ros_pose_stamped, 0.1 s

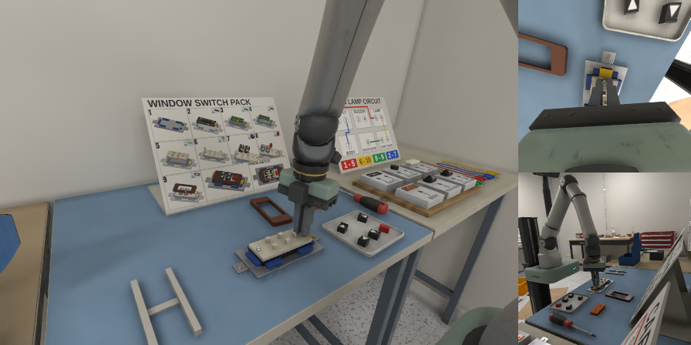R 424 -52 40, 0 0 -100, -96 -27 0, 7. Camera 91 307 346, 76 -54 -36, -56 -82 6
pose: {position: {x: 0.4244, y: -0.0518, z: 0.0399}, orientation: {x: -0.796, y: 0.605, z: 0.003, w: 0.000}}
gripper: {position: 0.0072}

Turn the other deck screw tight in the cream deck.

pose: {position: {x: 0.4244, y: -0.0519, z: 0.0369}, orientation: {x: -0.623, y: 0.782, z: 0.002, w: 0.001}}
gripper: {position: 0.0001}
